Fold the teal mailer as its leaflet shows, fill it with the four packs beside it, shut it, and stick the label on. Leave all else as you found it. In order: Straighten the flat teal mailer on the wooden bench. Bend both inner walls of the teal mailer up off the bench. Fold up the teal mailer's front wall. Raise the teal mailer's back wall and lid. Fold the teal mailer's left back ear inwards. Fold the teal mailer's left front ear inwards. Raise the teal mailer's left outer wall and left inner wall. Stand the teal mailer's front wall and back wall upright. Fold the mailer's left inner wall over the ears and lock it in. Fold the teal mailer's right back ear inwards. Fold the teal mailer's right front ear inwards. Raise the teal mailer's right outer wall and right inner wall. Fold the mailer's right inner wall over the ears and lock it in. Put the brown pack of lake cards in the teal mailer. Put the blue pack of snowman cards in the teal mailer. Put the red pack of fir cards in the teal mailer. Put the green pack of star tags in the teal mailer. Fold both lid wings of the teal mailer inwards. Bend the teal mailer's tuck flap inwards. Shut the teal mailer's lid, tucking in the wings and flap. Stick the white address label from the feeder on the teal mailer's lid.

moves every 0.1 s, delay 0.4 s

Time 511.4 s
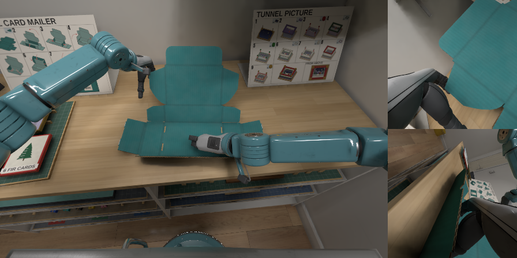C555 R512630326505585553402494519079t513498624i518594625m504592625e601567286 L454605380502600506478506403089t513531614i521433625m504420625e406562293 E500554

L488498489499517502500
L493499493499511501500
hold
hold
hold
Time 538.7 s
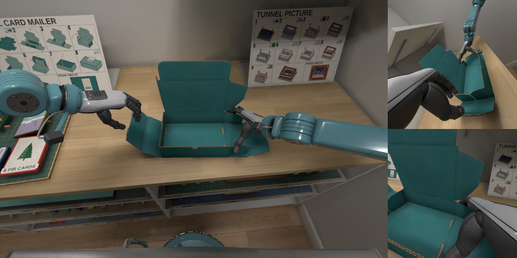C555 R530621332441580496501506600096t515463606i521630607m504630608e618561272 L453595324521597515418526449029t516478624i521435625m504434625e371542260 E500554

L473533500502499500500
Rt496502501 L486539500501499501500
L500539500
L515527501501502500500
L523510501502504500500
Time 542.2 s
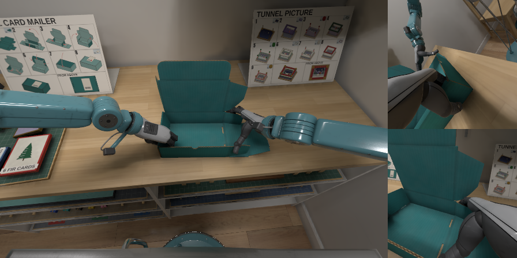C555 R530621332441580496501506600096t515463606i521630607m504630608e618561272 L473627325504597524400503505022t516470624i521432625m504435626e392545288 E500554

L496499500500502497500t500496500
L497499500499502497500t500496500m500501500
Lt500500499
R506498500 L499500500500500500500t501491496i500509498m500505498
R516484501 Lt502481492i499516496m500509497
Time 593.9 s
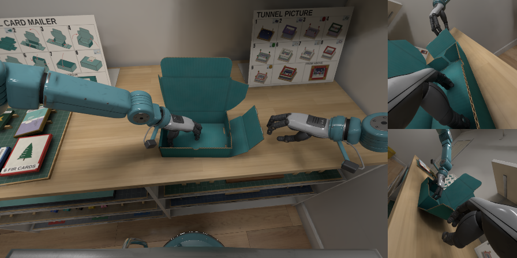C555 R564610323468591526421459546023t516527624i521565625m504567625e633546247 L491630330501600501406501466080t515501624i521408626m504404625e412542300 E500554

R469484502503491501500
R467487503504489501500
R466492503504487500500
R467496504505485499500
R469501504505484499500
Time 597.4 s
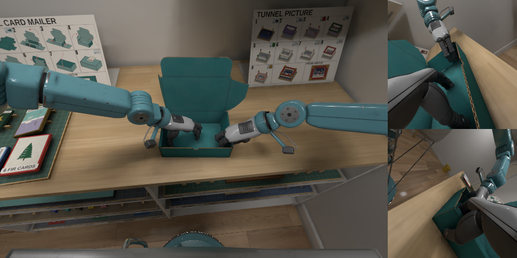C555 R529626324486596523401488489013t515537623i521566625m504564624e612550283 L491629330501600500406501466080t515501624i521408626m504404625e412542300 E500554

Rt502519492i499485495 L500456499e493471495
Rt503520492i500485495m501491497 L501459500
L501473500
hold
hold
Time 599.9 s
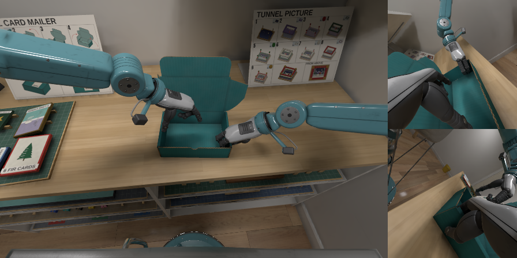C555 R529626324486596523401488489007t516540622i522564625m505562625e612551283 L490605329500600500406500466072t515512623i515394624m506455581e407527297 E500554

Rt501509497i499491497m500495498 L547505509501502499500e540507516
Rt501508498i499493498m500496499 L553505511501502498500e545509515
R500500500t501507498i499494498 L552506511501502498500e546513512
Rt501506498m500497499 L548510510501502498500e545517509
Ri500495499 L538517508
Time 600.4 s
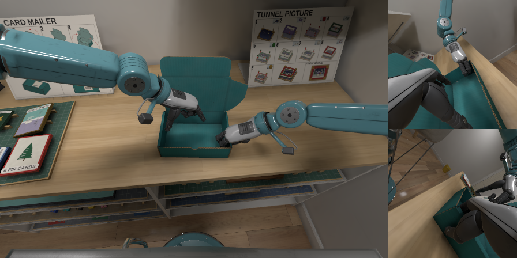C555 R529626324486596523401488489007t516540622i522563625m505562625e612551283 L493605330500600500406500466072t515512623i515394624m506456575e412528299 E500554

Rt501506498 L520526505
Rt501507498i500494499m500496499 L506529502
L499523500
L498515500
L498511499
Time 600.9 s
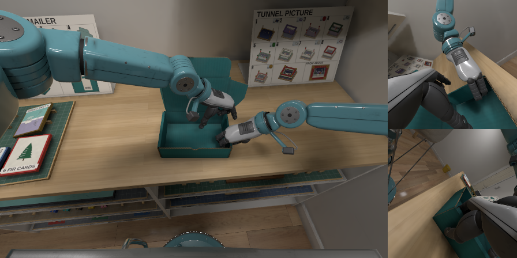C555 R529626324486596523401488489009t515538623i521564625m505562625e612550283 L521610335503600501405503470072t515512623i515394624m506456575e434535305 E500554

L498510499
L497513498
L496514498
Rt501508498 L496514498
Rt501508498m500498499
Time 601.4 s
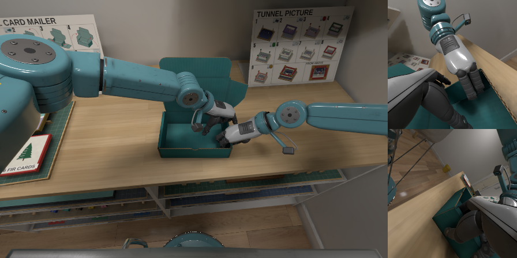C555 R529626324486596523401488489009t515538623i521563625m504562626e612550283 L523620336504600502405504470072t515512623i515394624m506456574e437542305 E500554

hold
hold
Rt501504499i500499500m500499500 L499500499e503495500
Rt500501500i500499500m500500501 L501487500497499503500m500500502e504488501
Rt500499500i500501500m500501500 L502470501e500480501
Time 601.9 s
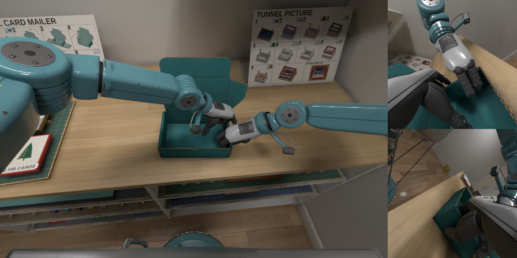C555 R529626324486596523401488489006t515539624i521560625m505559625e612551283 L523621336506600503405506470072t515512623i515394624m506457573e436543305 E500554

Rt500498500i500501500m500502500 L497460499m500501500e491474500
Rt500497500i500502500 L477466492500500500500m500500499e472472497
R500497500t500497500i500503500m500503500 L456476485e453474492
R500480500t500489500i500509500m500508500 L444481481e445477487
R500461500t500484500i500514500m500513500 L442482480e442480481
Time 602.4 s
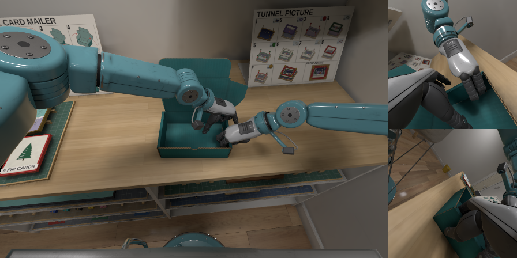C555 R529626324486596523401488489007t515538624i521561625m504560625e612550282 L523615336503600501405504469072t515512623i515394624m506457575e437538305 E500554

R500451500t500480500i500518500m500517500 L443483480
R500453498498502500500t500480500i500519500m500518500e506474496 L443483480
R503468491494511499500t500480500i500519500m500518500 L442483479
R506484483490520497500t500483500i500515500m500515500 L444485479499499501500
R508493478488525497500i500507500 L456497478499495501500
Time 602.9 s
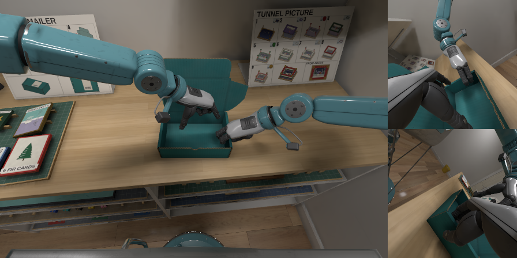C555 R529617324486596523401488489026t515528624i521570625m504568625e614546282 L501601329504600502405504469072t515512623i515394624m506457574e414525300 E500554

R508494477488527497500i500501500 L469511476499491502500
R508494478488527497500 L475518475498490503500
R508494480488525497500 L478516477498490502500e478515478
R505496487492516498500 L486510486499493501500
L495504495
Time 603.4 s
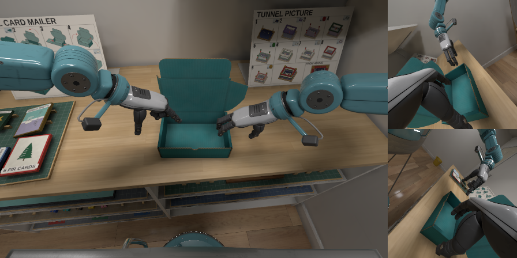C555 R532603317494599514401492514078t515501624i521595625m504593625e618533278 L473594318503600502406504466072t515512623i515394624m506457574e387523282 E500554

hold
hold
hold
Lt500503499i501496498m500499505
Lt500511495i503487494m498488524
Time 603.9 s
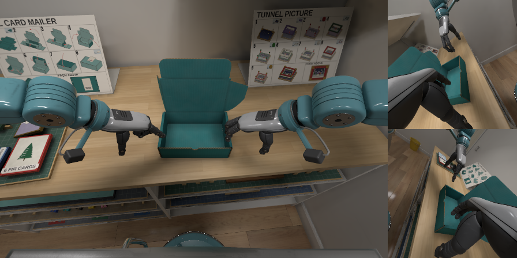C555 R535601309500600500412500547080t515499624i521594625m504594625e621531274 L464601309501600500412501453072t515512623i515394624m506457574e379528274 E500554

Lt500518489i504482490m497454540
Lt501520485i505479485m498423530
Lt500514488i504483487m500424510
Lt500508492i502491490
Lm501481493
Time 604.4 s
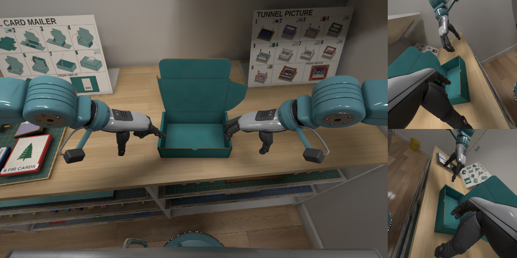C555 R535601309500600500411500546080t515499624i521594625m504594625e621531274 L464601309500600500412500453076t515515622i516393623m506455582e379528274 E500554

hold
Lm500499499
Rt500496500i500506498m500502499
Rt499485497i500518493m500512496
Rt499476492i500528487m500524491
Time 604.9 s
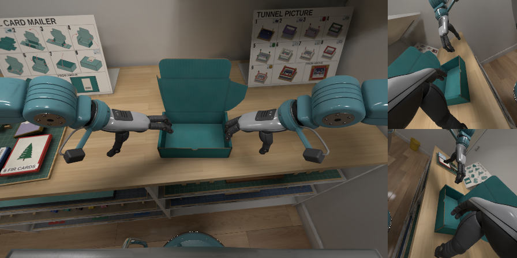C555 R535601309500600500411500546080t515499624i521594625m504594625e621531274 L464601309500600500411500453096t515536607i521371608m504371609e379528274 E500554

Rt503473486i500527485m500526489
Rt501478486i500518488m500523487
Rt499487489i500510493m500515490
Rt499494494
Rt500498497
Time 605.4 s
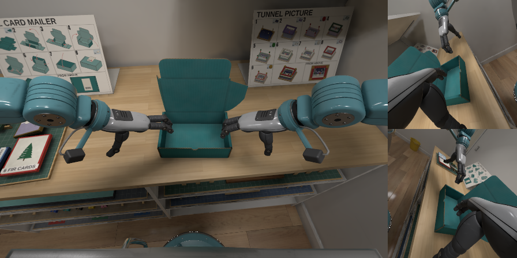C555 R535601309500600500411500546096t514486622i521610619m504605622e621531274 L464601309500600500411500453096t515536606i521370607m504370608e379528274 E500554

hold
B500504502
B501511507
B501519512
B501526517
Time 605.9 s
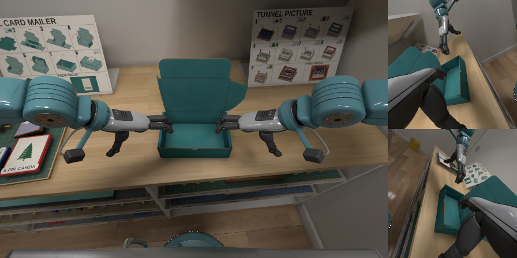C555 R535601309500600500411500546096t515464607i521630607m504630608e621531274 L464601309500600500411500453096t515536606i521370607m504370608e379528274 E500554

R499500500 B501533521
B501540525
B502546529
B502552533
B501556536
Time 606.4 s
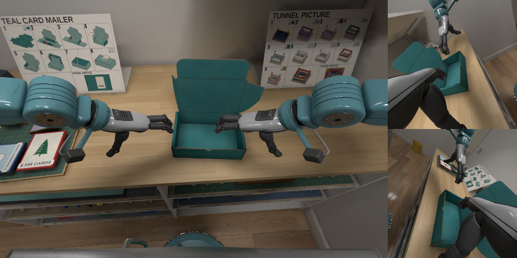C555 R535601309500600500411500546096t515464606i521630607m504630608e623531273 L464601309500600500412500453096t515536606i521370607m504370608e381528275 E500554

B501560539
B501564541
B502567543
B502569544
B501570544
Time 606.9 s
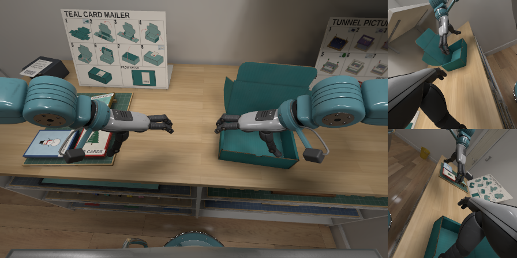C555 R535601309500600500411500546096t515464606i521630607m504630608e625531272 L464601309500600500412500453096t515536606i521370607m504370608e383528275 E500554

B501570544
B501569544
B501567544
B501565542
B501562540
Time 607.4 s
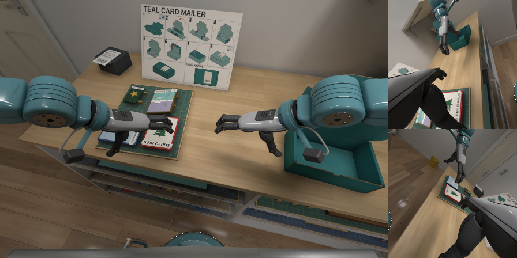C555 R535601309500600500411500546096t515464606i521630607m504630608e626531272 L464601309501600500412501453096t515536606i521370607m504370608e384528276 E500554

B501558537
B502553534
B502548531
B502542527
B501536523
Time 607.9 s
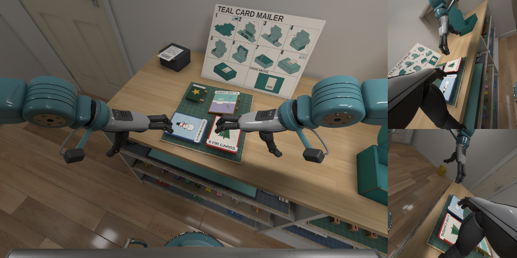C555 R535601309500600500411500546096t515464606i521630607m504630608e625531272 L464601309501600500411501453096t515536606i521370607m504370608e383528275 E500554

B501529518
B501522514
B501514509
B500507504
hold
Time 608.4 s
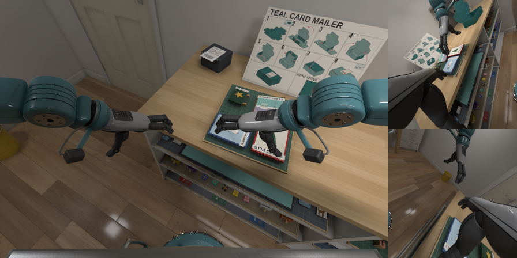C555 R535601309500600500411500546096t515464606i521630607m504630608e621531274 L465601309501600500411501453096t515536606i521370607m504370608e379528274 E500554

hold
hold
hold
hold
hold
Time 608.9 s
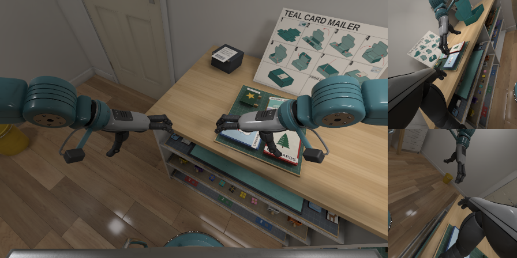C555 R535601309500600500411500546096t515464606i521630607m504630608e621531274 L464601309501600500411501453096t515536606i521370607m504370608e379528274 E500554

R518503519499500498500t500504504i500495504m500496504 L523502508500494500500t500496504i500504504m500504504
R535506539499499496500t500510508i500490508m500491508 L547505517500488500500t500490508i500509508m500510508
R545507548498499496500t500512510i500487510m500489510 L561505521500485500500t500488510i500512510m500513510
R545508547498499496500t500510507i500488509m500488509 L561505521500484500500t500490507i500513509m500513509
R543507546499499495500t500507505i500495504m500495504 L559504520501484500500t500493505i500507505m500505504e559513538
R542506547499499495500t500505503i500496503m500494504 L558504520501485500500t500495503i500505503m500504503e562511531
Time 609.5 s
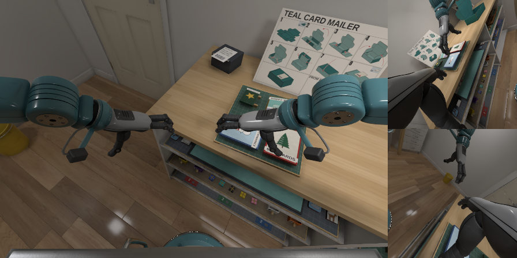C555 R538601312501600499411502546096t515464607i521629608m504630609e622531274 L468601310500600500413500451096t515536607i521371608m504370609e382528278 E500554

R543507548499499495500m500497502 L559505520501485499500e562512524
R543508547499499495500t500496498i500495502m500497501 L559505520501484499500t500503499i500503501e565513518
R540510543499499496500t500494496i500499500m500499500 L559505520501484500500t500501498i500506502m500504501e567512512
R537512540500500497500t500499499 L558506520500485500500t500502499i501500500m500501500e567511505
R534516535500500498500t500504501i500499500m500499500 L554508519501488500500t500498501i500499500m500501500e561514499
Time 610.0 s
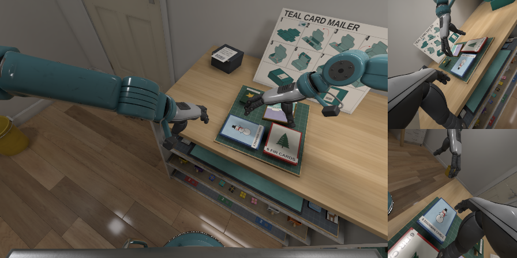C555 R561605337509599496411510545096t515478618i521616619m504617620e620533276 L499604321499600500430499429096t515522618i521385619m504384620e411535300 E500554

R529517530t500509504i500495502m500497501 L549511517501492500500t500494502i500501500m500501500e553525493
R517511518t500502501i500501500m500501500 L543515515501496499500t500498501i500498499m500499500e544534489
R506503507t500501501i500501500m500499500 L535517513t500497501i500502501m500501500e537533487
Rt500505502i500497501m500498501 L520512508t500502500i500498500m500498500e522521491
Rt500499500i500501500m500501500 L507504503501500500500t500501500i500499500
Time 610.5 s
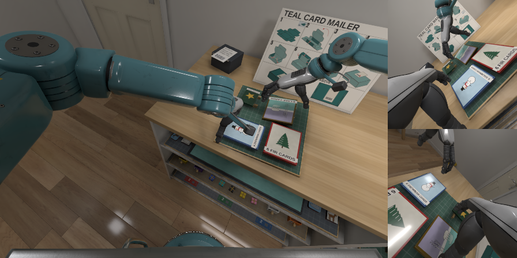C555 R579610357514599494411515543096t515476617i521613620m504614621e609540287 L526607330500600499449499414096t515522617i521389620m504387621e445541305 E500554

Ri500502499 Lm500499500
hold
hold
hold
R501500500
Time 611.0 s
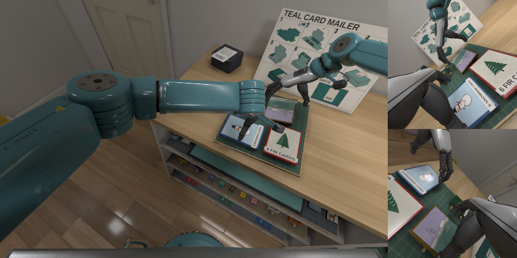C555 R585614363515599494411516543096t515483620i521610621m504611622e604543291 L544613336500600500454500411096t515519619i521388620m504387621e461553300 E500554

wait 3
R500511500499501499500 L501512500e503512496
R500522500 L503522500e505522492
R499524501499500499500 L503524500e505525491
R500519501 L501519501e503521492
R499515500 L500516500e503515494
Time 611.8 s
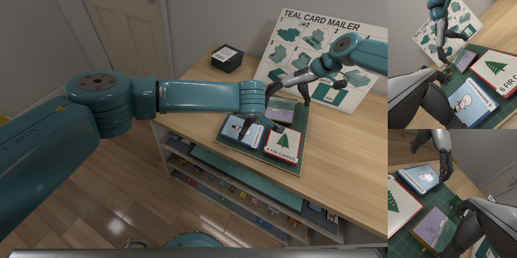C555 R586614363515599494411516543096t515480619i521613620m504614621e605543290 L544613336500600500454500411096t515519619i521387620m504386621e461553300 E500554

R500513500 L500514499
R500509499 L500509500
R500503500
hold
hold
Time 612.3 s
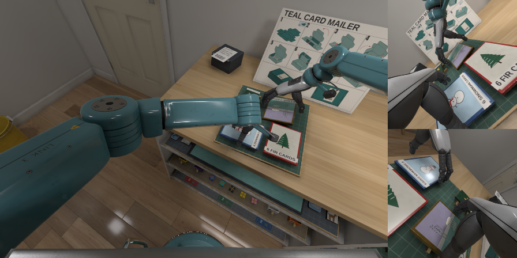C555 R586623363516598493412518544096t515480619i521613620m504614621e600549292 L545623336500600500454500411096t515519619i521387620m504386621e463564296 E500554

Lt500494503m500509502
Lt501487505m499509502
Lt501495503m499509502
Lt501494502m500505502
Lt500497501m500509501
Lt500495501
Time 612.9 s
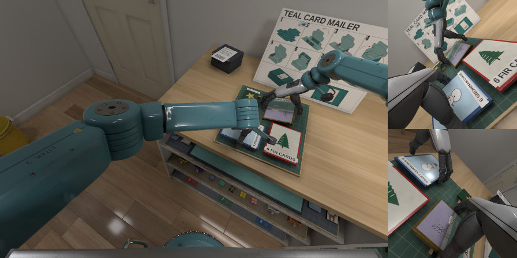C555 R585626363516598493412518544096t515480619i521613620m504614621e600550293 L545626336500600500454500411096t515519619i521387620m504388622e463565296 E500554

hold
Lt500494502
Lm500506501
hold
hold
